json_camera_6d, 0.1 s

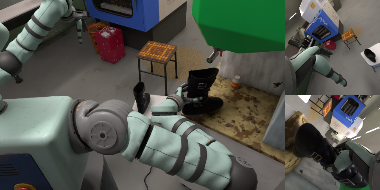R 212 -7 813, 96 -7 26, -23 -68 69, 46, tips 13 14 104, 18 73 107, 4 73 106. L -250 -252 885, 9 70 70, 0 71 -71, 81, tips 13 10 103, 18 -89 104, 3 -89 105. Camera 1509, -10 -70 -71
{"right": {"position": [0.212, -0.007, 0.813], "rotation": [-0.126, 0.729, 0.672, -0.232, -0.681, 0.695], "gripper": 0.046, "thumb": [0.013, 0.014, 0.104], "index": [0.018, 0.073, 0.107], "middle": [0.004, 0.073, 0.106]}, "left": {"position": [-0.250, -0.252, 0.885], "rotation": [0.996, -0.063, -0.069, -0.004, 0.708, -0.706], "gripper": 0.081, "thumb": [0.013, 0.010, 0.103], "index": [0.018, -0.089, 0.104], "middle": [0.003, -0.089, 0.105]}}

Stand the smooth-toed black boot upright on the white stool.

{"right": {"position": [0.191, -0.022, 0.814], "rotation": [-0.119, 0.730, 0.673, -0.215, -0.681, 0.700], "gripper": 0.031, "thumb": [0.012, 0.044, 0.095], "index": [0.017, 0.058, 0.107], "middle": [0.003, 0.056, 0.102]}, "left": {"position": [-0.250, -0.252, 0.886], "rotation": [0.995, -0.064, -0.070, -0.004, 0.708, -0.706], "gripper": 0.081, "thumb": [0.013, 0.010, 0.103], "index": [0.018, -0.089, 0.104], "middle": [0.003, -0.089, 0.105]}}
